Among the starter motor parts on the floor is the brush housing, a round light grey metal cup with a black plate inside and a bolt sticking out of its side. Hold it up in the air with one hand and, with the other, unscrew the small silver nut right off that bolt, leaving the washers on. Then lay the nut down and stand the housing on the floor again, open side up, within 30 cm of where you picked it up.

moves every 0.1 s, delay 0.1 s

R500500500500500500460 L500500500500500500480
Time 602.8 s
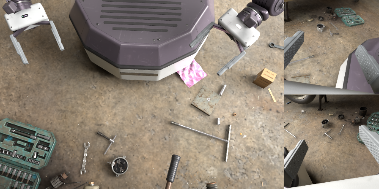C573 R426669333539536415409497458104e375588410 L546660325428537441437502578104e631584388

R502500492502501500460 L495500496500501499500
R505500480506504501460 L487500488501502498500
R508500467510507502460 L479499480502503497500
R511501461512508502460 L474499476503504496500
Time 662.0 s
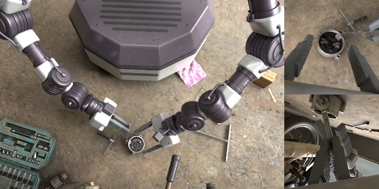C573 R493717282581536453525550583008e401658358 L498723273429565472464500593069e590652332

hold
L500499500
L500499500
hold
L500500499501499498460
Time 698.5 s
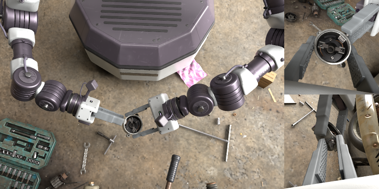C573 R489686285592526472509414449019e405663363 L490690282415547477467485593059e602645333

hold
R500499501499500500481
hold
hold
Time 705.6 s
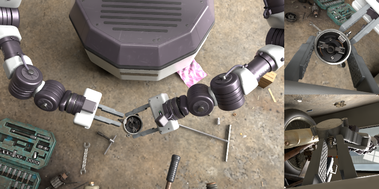C573 R489685285592526472528504596019e394653359 L490689282415547477467485593059e602645333

hold
hold
hold
hold
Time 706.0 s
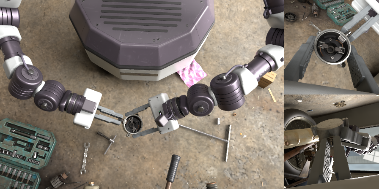C573 R489685285592526472528504596010e394653359 L490689282415547477467485593059e602645333

hold
hold
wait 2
R500500501493498502500
R500499501484495505500
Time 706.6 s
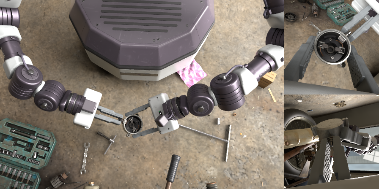C573 R489685285592526472528504596009e394653359 L490689282415547477467485593059e602645333

R499499501470491509500
R500499501458488513500
R500500501453487515500
R500499501452487515500
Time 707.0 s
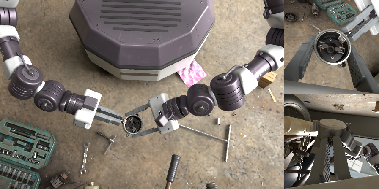C573 R489685285592526472515543589009e392652358 L490689282415547477467485593059e602645333

R500499501452486515500
R500499501452486515500
R500499501451486515500
R500499501451486515500
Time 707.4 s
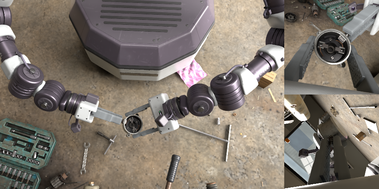C573 R489685285592526472487590541009e390648356 L490689282415547477467485593059e602645333

R500499501451486515500
R500499501452486515500
R500499501451486515500
R500499501451486515500
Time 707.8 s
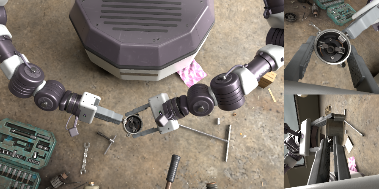C573 R489685285592526472466589471009e388645354 L490689282415547477467485593059e602645334

R500499501452486515500
R500499501452486515500
R500499501451486515500
R500499501454486514500
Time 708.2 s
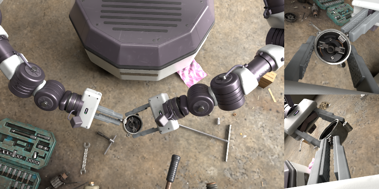C573 R489685285592526472463540417009e386642352 L490689282414546477467485593059e602645334

R500499501470491509500
hold
hold
hold
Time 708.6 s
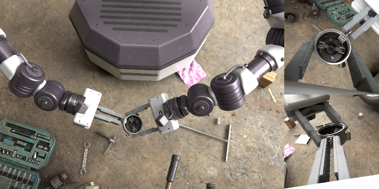C573 R488686285592526472472496404009e385640351 L490689283414547477467485593059e602645334

R500499501500499500510
hold
hold
hold
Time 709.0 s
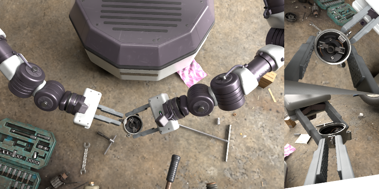C573 R489685285593526472472496404019e385640351 L490689282415547477467485593059e602645334

R500499499504502499500
R501499499511503497500
R501499500523506493500
R500499500537511489500
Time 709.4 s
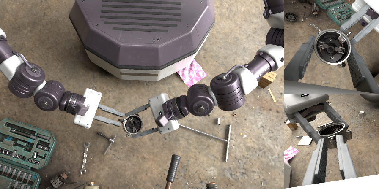C573 R489685285593526472470507405019e386641351 L490689282415547477467485593059e602645333

R500500501547513486500
R501499500550514485500
R500499500550514485500
R500500501550515484500
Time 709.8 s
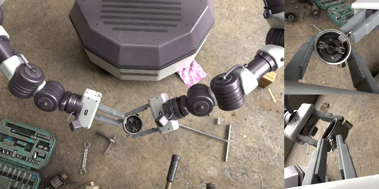C573 R489685285592526472462568438019e387643353 L490689282415547477467485593059e602645333

R500500500550515484500
R500500500551514484500
R500499500551514485500
R500499501551514485500
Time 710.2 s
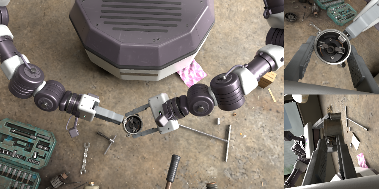C573 R489686285593526472475597507019e389647355 L490689282415547477467485593059e602645333

R501499501550514484500
R501499500551514484500
R500499500550514485500
R499499500550514485500
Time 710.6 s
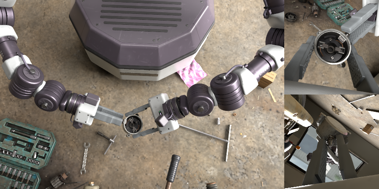C573 R489685285593526472503568573019e391650357 L490689282415547477467485593059e602645333

R500500501550514485500
R501499500550514484500
R500499500551515484500
R500499500551515484500
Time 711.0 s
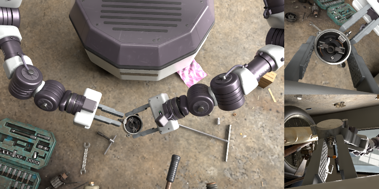C573 R489685285593526472529500596019e394654359 L490689282415547477467485593059e602645333

R500499500550514485500
R501499500550514485500e507505501
R500500500550514485500
R500500500550514484500
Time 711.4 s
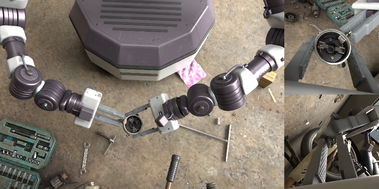C573 R489685285592526472539432562019e398657361 L490689282415547477467485593059e602645333

R500499500550514484500
R500499500551514484500
R501499500550514485500
R500500501550514485500
